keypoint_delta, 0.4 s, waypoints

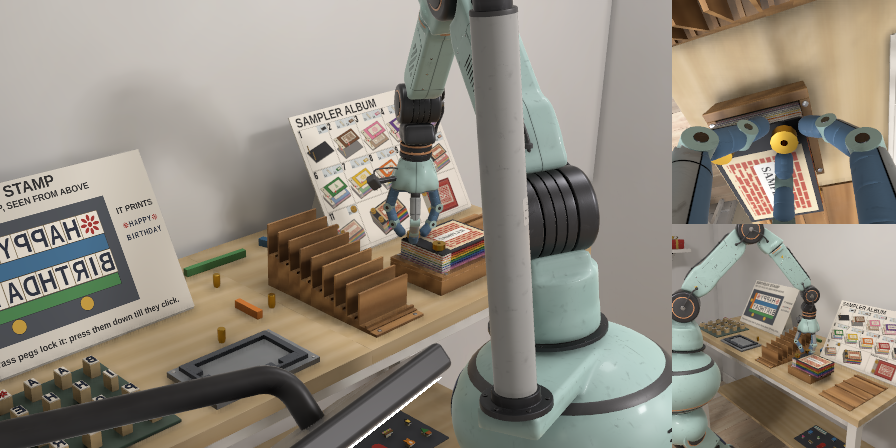R 149 728 1753, 0 100 0, 3 0 100, 31, tips 0 -24 146, 21 12 147, -21 12 146. Base. Camera 821, 0 38 93, 100 -1 0

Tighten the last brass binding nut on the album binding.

R500501500544499514457499484t500499500i500500500m500500500 B500500500
